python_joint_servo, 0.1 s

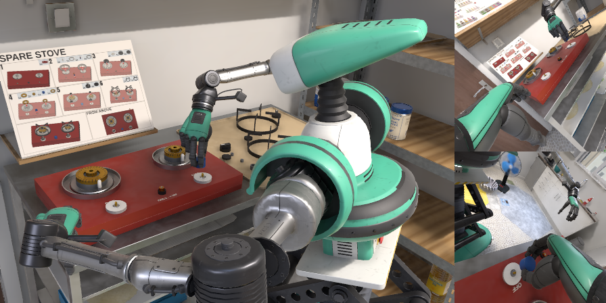R joints 120 50 -105 110 130 -61 -54, 433 -67 132, 0 0 -100, -22 98 0, 24, tips 15 27 124, 23 66 125, 6 66 125, -10 42 56, -22 42 51. L joints 58 99 -55 99 155 -53 -80, 479 382 121, 23 -32 -92, -52 76 -39, 90, tips 15 6 125, 21 -99 126, 4 -99 125, -12 -100 122, -28 -99 104. Torso joints 179. Base. Camera -115 938 729, 38 -81 -44, -89 -44 5
right.servo_j([2.097, 0.873, -1.832, 1.915, 2.265, -1.061, -0.942])
right.gripper.move(0.024)
right.move_thumb(0.015, 0.027, 0.124)
right.move_index(0.023, 0.066, 0.125)
right.move_middle(0.006, 0.066, 0.125)
right.move_ring(-0.010, 0.042, 0.056)
right.move_little(-0.022, 0.042, 0.051)
left.servo_j([1.005, 1.720, -0.967, 1.729, 2.698, -0.923, -1.402])
left.gripper.move(0.090)
left.move_thumb(0.015, 0.006, 0.125)
left.move_index(0.021, -0.099, 0.126)
left.move_middle(0.004, -0.099, 0.125)
left.move_ring(-0.012, -0.100, 0.122)
left.move_little(-0.028, -0.099, 0.104)
torso.move(0.179)
base.move(0.000, 0.000, 0.000)

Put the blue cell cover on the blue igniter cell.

right.servo_j([2.077, 0.694, -1.804, 1.765, 2.288, -1.054, -0.942])
right.gripper.move(0.010)
right.move_thumb(0.017, 0.046, 0.119)
right.move_index(0.023, 0.055, 0.122)
right.move_middle(0.005, 0.057, 0.121)
right.move_ring(-0.010, 0.042, 0.057)
left.servo_j([1.007, 1.722, -0.965, 1.730, 2.700, -0.925, -1.400])
left.move_index(0.021, -0.100, 0.126)
left.move_little(-0.028, -0.100, 0.105)
torso.move(0.177)
